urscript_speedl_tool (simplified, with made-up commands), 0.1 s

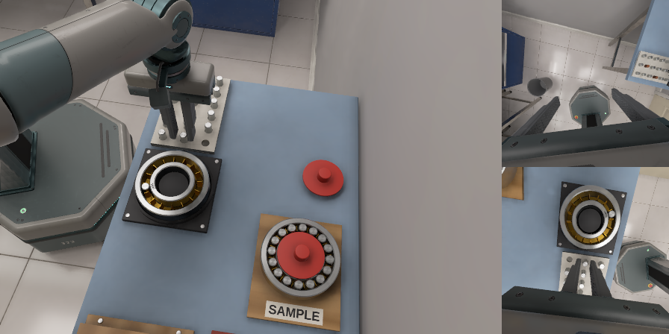R -105 580 406, 0 100 0, -99 0 14, 22. L -183 367 820, 0 100 0, 23 0 -97, 128. Camera 620, 4 87 50, 100 -4 0

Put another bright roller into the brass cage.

right: speedl(in_tool([0.000, 0.000, 0.000, 0.00, 0.00, 0.00]), a=5)
right: rq_move(211)
left: speedl(in_tool([0.000, 0.000, 0.000, 0.00, 0.00, 0.00]), a=5)
left: rq_move(0)
